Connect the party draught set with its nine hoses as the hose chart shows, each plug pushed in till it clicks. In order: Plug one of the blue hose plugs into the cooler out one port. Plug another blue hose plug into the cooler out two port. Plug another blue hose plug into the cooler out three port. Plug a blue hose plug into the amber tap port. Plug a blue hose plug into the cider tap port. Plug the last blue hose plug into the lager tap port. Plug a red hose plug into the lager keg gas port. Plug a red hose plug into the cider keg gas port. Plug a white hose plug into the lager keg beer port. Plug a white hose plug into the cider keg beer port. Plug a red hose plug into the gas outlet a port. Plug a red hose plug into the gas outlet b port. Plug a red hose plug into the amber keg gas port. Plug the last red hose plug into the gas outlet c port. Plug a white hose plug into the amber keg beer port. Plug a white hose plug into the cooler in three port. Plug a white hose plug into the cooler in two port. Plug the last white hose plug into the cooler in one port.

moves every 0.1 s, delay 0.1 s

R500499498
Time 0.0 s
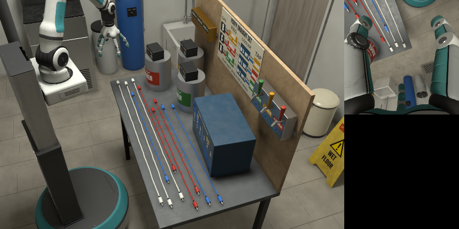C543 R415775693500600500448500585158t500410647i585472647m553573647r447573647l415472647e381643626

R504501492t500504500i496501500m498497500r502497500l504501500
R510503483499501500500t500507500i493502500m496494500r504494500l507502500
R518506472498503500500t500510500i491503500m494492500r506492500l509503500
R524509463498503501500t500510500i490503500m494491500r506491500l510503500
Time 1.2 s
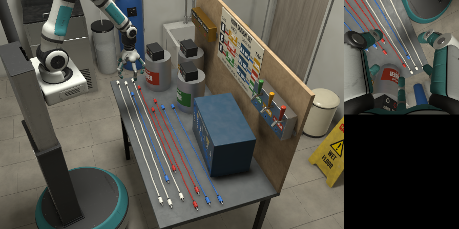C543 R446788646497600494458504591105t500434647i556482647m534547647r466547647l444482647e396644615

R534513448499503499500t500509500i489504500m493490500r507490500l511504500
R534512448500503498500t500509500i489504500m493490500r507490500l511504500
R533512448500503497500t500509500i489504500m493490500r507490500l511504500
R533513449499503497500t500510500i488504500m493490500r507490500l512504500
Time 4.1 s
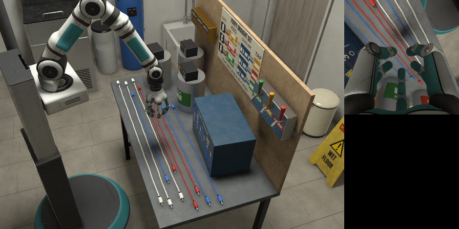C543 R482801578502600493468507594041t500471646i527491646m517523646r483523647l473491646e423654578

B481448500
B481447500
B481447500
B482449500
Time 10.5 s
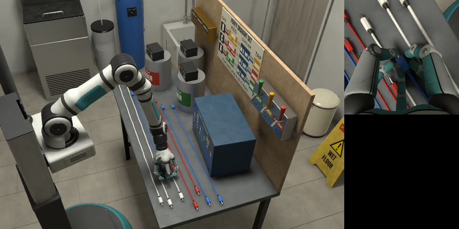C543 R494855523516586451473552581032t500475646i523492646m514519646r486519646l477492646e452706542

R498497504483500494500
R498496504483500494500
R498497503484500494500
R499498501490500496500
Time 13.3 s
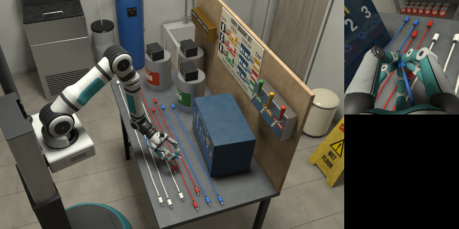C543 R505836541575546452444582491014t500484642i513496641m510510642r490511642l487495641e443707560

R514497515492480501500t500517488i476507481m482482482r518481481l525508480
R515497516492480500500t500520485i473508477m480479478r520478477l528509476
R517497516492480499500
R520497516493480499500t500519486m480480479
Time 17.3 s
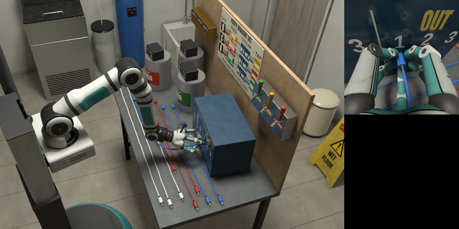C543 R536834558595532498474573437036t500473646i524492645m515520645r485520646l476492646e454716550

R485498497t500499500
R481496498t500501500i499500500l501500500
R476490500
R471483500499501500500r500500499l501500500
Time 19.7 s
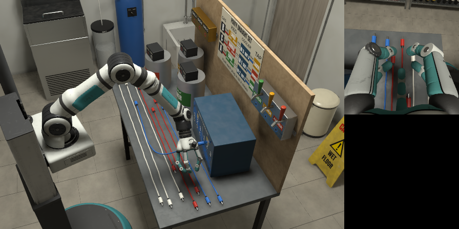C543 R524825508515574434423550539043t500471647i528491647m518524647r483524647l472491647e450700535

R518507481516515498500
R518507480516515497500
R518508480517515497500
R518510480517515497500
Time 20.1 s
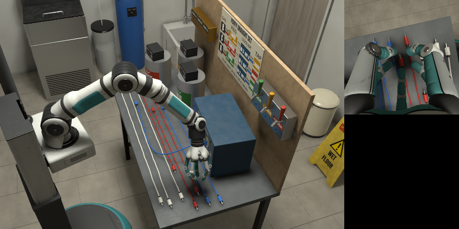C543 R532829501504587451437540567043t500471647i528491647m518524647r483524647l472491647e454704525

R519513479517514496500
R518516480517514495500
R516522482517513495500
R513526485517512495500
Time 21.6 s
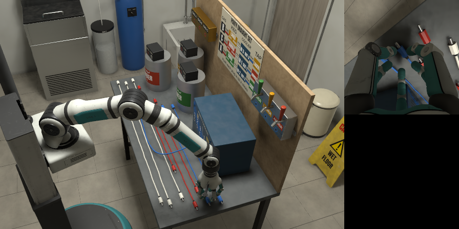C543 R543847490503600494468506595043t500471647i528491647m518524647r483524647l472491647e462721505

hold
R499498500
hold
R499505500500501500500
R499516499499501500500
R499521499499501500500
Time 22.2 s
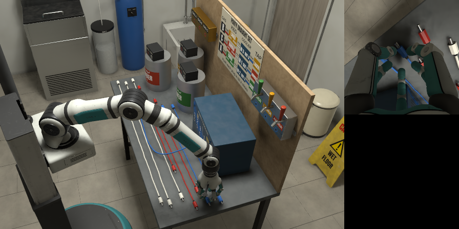C543 R543848490503600494469506595043t500471647i528491647m518524647r483524647l472491647e462722505

R498518500
R499512500t500504500i496501500m498497500r503496500l504501500
R499509498t500505500i495502500m497496500l505502500
R499505498499500500500t500505500m497496500
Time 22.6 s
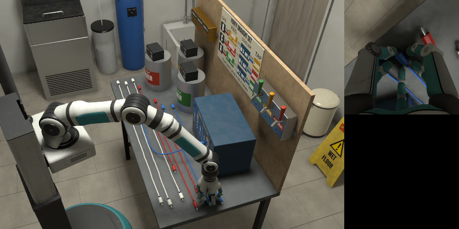C543 R543856489502600493469507595042t500471647i527491647m517524647r483523647l473491647e464727505

R499502499498500499500t500501499i498501499m499498499r502498499l502501499
R499499501494500498500t500501500i498501499m499498499r502497499l502501499
R498498503488500496500t500501500
R497496504484500495500m499499500
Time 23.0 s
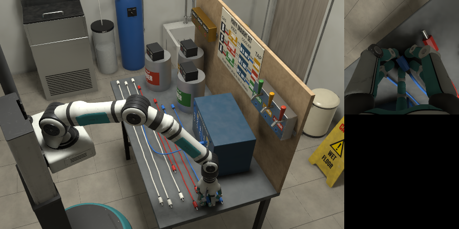C543 R543858489503599489470512595033t500476646i523493646m515520646r486520647l477493646e465728506

R497495504483500494500i499500500l501500500
R498495504482500494500
R498496504482500494500
R498496504483500494500
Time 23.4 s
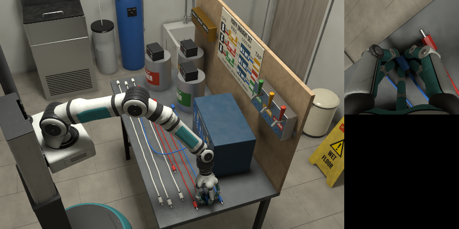C543 R543856490511593465472537588031t500476646i522493646m515519646r486518646l478493646e464725514

R498496504483500494500
R497496504482500494500
R498496504482500494500
R498496504482500494500i501500500r500501500l499500500
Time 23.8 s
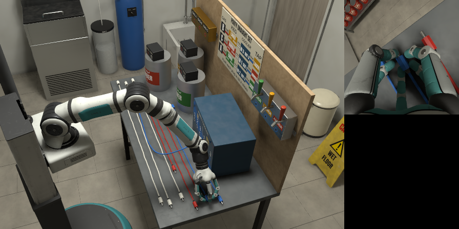C543 R542855491519579442476561576030t500477646i522493646m515519646r486518646l478493646e465727523

R498497504483500494500r500502500
R498497503487500495500m499501500
R498499501493501498500m498502501
hold
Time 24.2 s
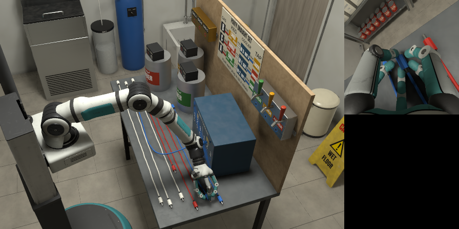C543 R542852492525562426481578559030t500477646i522493646m515517646r486519646l478493646e466732530

Rm499503501
Rm499504501r500499500
hold
Rt500502500i498500500m499501500r502498500l502500500
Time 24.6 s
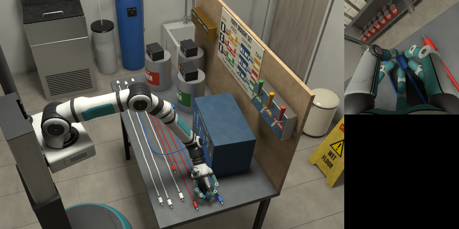C543 R542852492524561424482580558030t500477646i522493646m514517646r486520647l477493646e466733530

R499500499t500504498i495501498m496496497r504495497l505501498
Rt500509496i487504494m491489493r509489493l513504494
Rt500513493i482506490m487484489r512484489l518506490
Rt500509495i488504493m490489492r509489492l512504493
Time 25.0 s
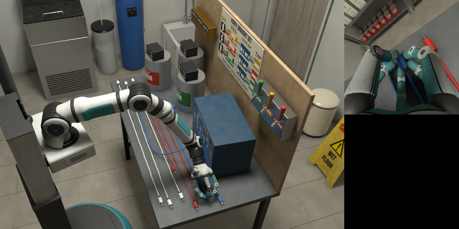C543 R542853492524561424481580558023t500480645i518494644m512514645r487515645l482494644e466733530

R499497499t500505497i494502497m491493495r508493495l507503496
R499495499t500510494i488504492m487487489r513488490l514505491
R499493500t500514492i483506488m484483485r516484486l519507487
R498488500502498501500t500521486i474509478m479476475r521477476l527510477
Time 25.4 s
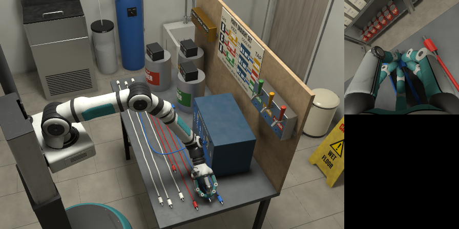C543 R542852492524560424482580558017t500483643i513495642m511511644r488512643l486495643e466733530

R498478500506496503500t500521485i473509476m478475473r522476474l529510475
R495471501510494505500t500521485i473509476m477476473l529510475
R491471505513491507500m477476473
R487474508514488508500
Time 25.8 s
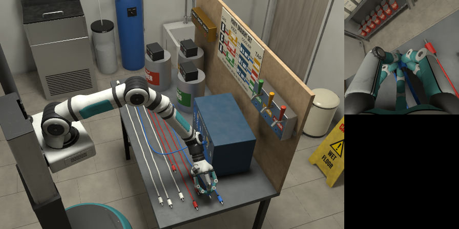C543 R541844492526567431475574563014t500486642i512496641m511510643r489511643l487496642e463721528

R485478510514487507500
R483482512514487506500
R482484513514486505500
R481486513514485503500
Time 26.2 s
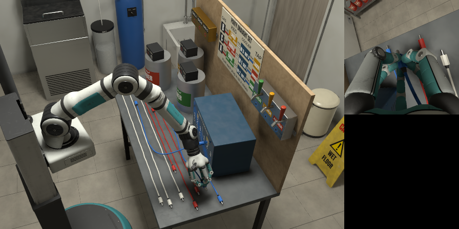C543 R535835497529583452455556570014t500486642i512496641m511510643r489511643l487496642e454703523

R480487513514485501500
R480489515515484497500t500520486m476477473r523477475l529509475
R481491516519482492500
R482494516518484491500
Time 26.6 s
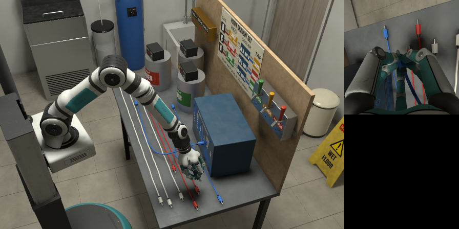C543 R528829505538590478439542567014t500486642i512496641m510510643r489511643l487496642e444691518

R487497512512490493500
R493500508506495494500
R495500505504497494500
R495500505504496495500
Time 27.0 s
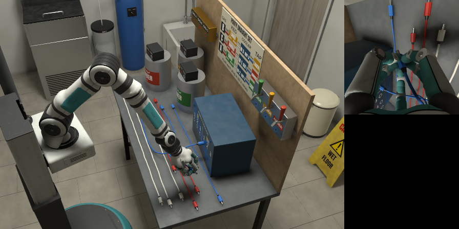C543 R523827511549587502432537564014t500486642i512496641m510510643r489511643l487495642e439686513

R494500505504496496500i473508476m475477472
R494499506504496495500
R495499506504496495500
R495499506504495495500t500519486r524478474
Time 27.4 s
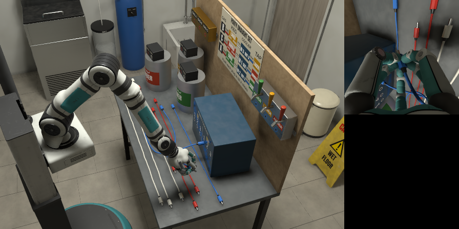C543 R521827513555583510431538562014t500486642i512496641m510510643r489511643l487495642e439686512

R493502515504491492500
R491504526503487487500
R492507531500485484500
R496510532498485482500
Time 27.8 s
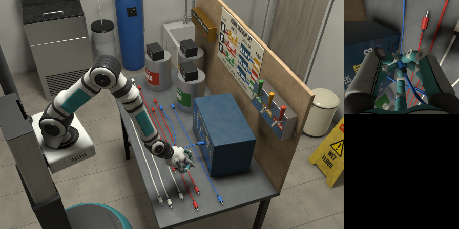C543 R519828521563575522429544555014t500486642i512496641m510510643r489512643l487495642e440687511

R501512531496486481500
R504512530494488481500
R510510527492490480500t500519487m474477472r525478474l529509474
R517508523492492480500
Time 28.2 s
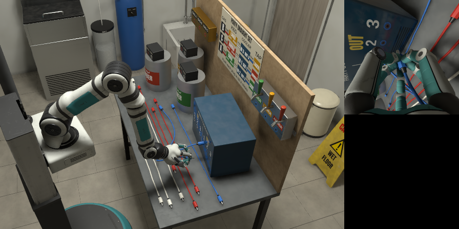C543 R520833535576557532434566536014t500486642i512496641m510510643r489512643l487495642e450697515

R520505516493495482500
R521501510495497486500
R514499504497499492500
R505499501
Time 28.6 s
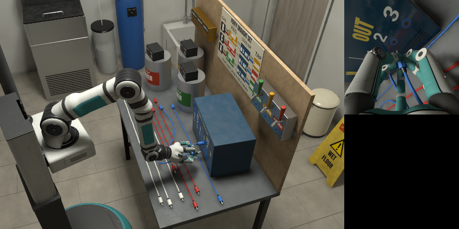C543 R529835542585540533452585523014t500486642i512496641m510510643r489512643l487495642e458709521

Ri472508476m473478471
hold
hold
R503498501500499503500
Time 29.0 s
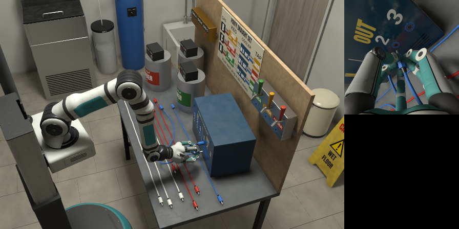C543 R531835543586538533454586522014t500486642i512496641m510511643r489512643l487495642e458711521

R506498501500498505500
R507497501500498506500
R507498501500499507500
R507497501m473478471r526479474
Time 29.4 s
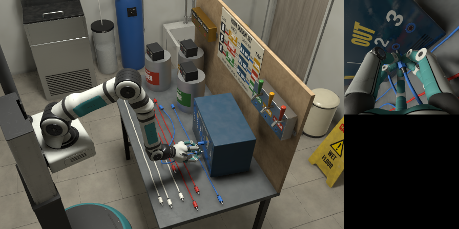C543 R533835543583543535448583521014t500486642i512496641m510511643r489512643l487495642e457708521

R505498502
R505499502
R506499501
R508499501
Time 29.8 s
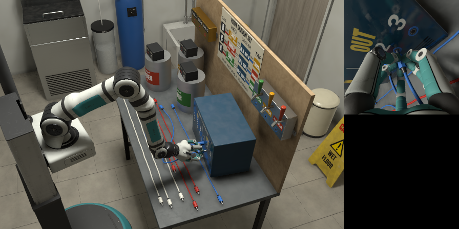C543 R536834544581546535445581521014t500486642i512496641m510511643r489512643l487495642e456707521

R511499502
R514500503t500518488m472478470l530509474
R514500504
R513500503t500520485i473508477m479474473r520474474l529509476
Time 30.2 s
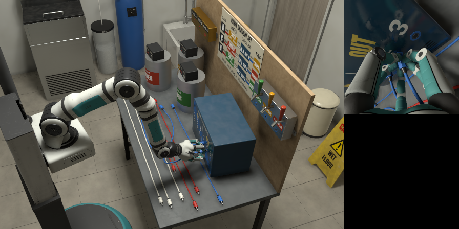C543 R539834545581547535445581521014t500486642i512496641m510511643r489512643l487496642e457708521

hold
R505500501
R501499500
R499499500
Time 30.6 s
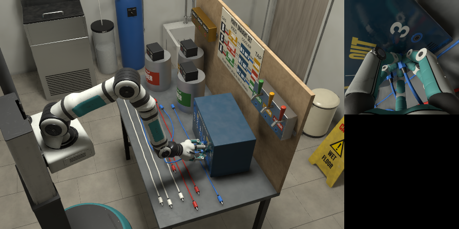C543 R540834545581547535445581521014t500486642i512496641m510510643r489511643l487496642e457709521

R498499499
R498499499
hold
R498499500
hold
Rt500516489i479507483m483480481r517480481l523508482
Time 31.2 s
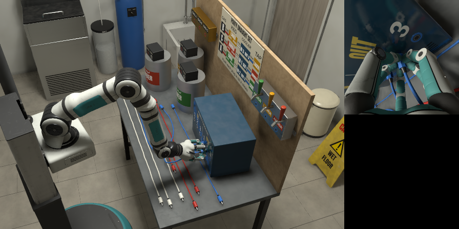C543 R540834545582546535445581521014t500486642i512496641m511510643r489511643l487496642e457708521

R499499500t500506497i492503495m494493495r506493495l509503495
Rt500499500i500500501m499500500r500500501l500500501
R498499499i501500500m500501500r500501500l499500500
R496499499t500500499r500500499
R492499498t500500499i500500499m500500499r500500499l500500499
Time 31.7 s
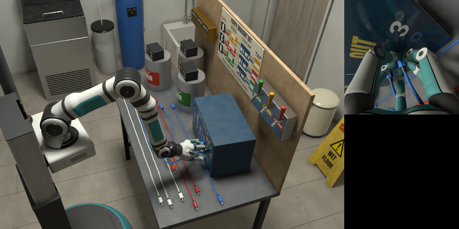C543 R539834545582546535445581521018t500484643i514495642m512512644r487513644l485495643e457708521

R488499497t500498499i502500499m501502499r499502499l498500499
R485498496t500493501i507498501m504507501r497506501l493498501
R482495495t500490503i511497503m504509502r496508502l490497502
R478489491i510497504m504509503r497508503l491497503
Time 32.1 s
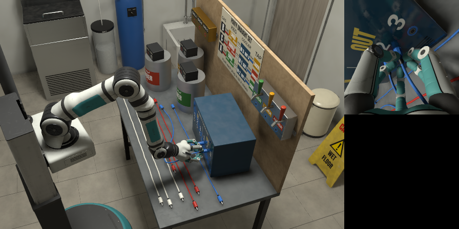C543 R534834543581547535445581521026t500479643i518494642m514515644r486516643l481494643e456707521

R475483486500500501500t500495502i507498503
R470481480499504506500t500497502i504498502r499504502l497499502
R466483476499508512500m501502501
R466489473500511516500
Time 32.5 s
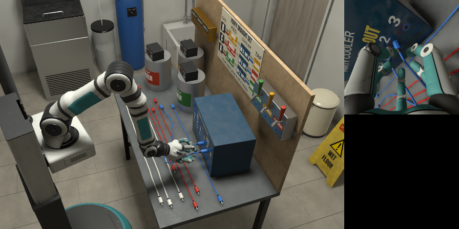C543 R522827536580552531441578522040t500472646i526492646m517522646r483522646l474491646e450698517

R472495471500513517500l499500500
R486500468500515516500
R502502465500516516500
R518503466501517515500
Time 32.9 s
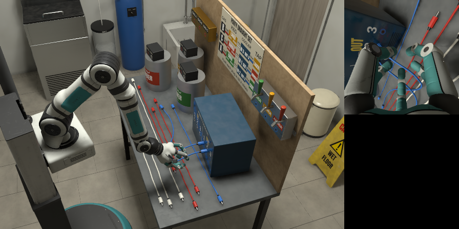C543 R513826523570570516430562536041t500471647i527491646m517523646r483523647l473491646e439686515

R529504469501518514500
R533503474500518517500
R534502479498517520500
R535501481498517521500
